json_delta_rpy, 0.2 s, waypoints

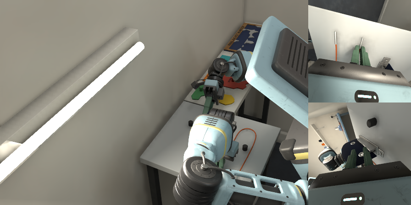R 540 -64 66, -16 92 -37, 0 -37 -93, 22. L 417 111 12, 0 0 -100, 100 -2 0, 6. Base. Camera 123 891 969, 44 -65 -63, -86 -50 -9

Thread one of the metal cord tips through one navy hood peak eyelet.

{"right": {"position": {"x": 0.5, "y": 0.0, "z": -0.2}, "rotation": {"roll": 0.0, "pitch": 0.0, "yaw": -0.1}}, "left": {"position": {"x": 1.3, "y": 0.1, "z": -2.2}, "rotation": {"roll": 0.0, "pitch": -0.3, "yaw": 0.1}, "grip": 0.00}, "base": {"forward": 0.1, "left": -0.1, "turn_left": 0.0}}
